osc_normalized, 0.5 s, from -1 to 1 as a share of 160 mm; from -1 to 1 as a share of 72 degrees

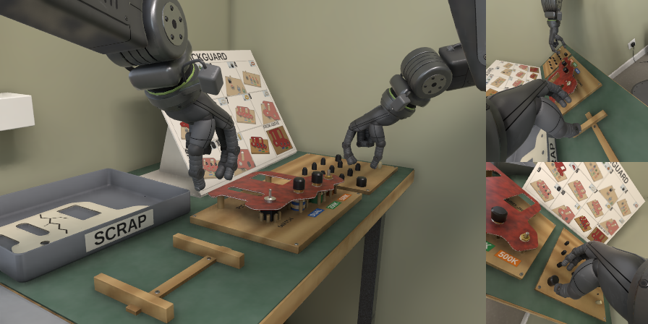R 464 -224 48, 0 0 -100, 98 20 0, 33, tips 12 17 104, 20 62 105, 5 62 105, -8 34 55, -18 32 50. L 383 177 108, 0 0 -100, -38 92 0, 40, tips 13 -13 104, 20 -66 105, 6 -65 105, -8 -34 56, -18 -33 50. Base. Camera -68 461 273, 78 -57 -26, -59 -81 1

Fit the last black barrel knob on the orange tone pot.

[0.003, -0.008, -0.130, 0.000, 0.000, -0.007, 0.18, 0.000, 0.000, 0.000, 0.000, 0.000, 0.000, 0.000, 0.000, 0.000, 0.000, 0.000, 0.000, 0.000, 0.000, 0.000, 0.000, 0.000, 0.000, 0.000, 0.000, 0.000, 0.02, 0.000, 0.000, 0.000, 0.000, 0.000, 0.000, 0.000, 0.000, 0.000, 0.000, 0.000, 0.000, 0.000, 0.000, 0.000, 0.000, 0.000, 0.000]
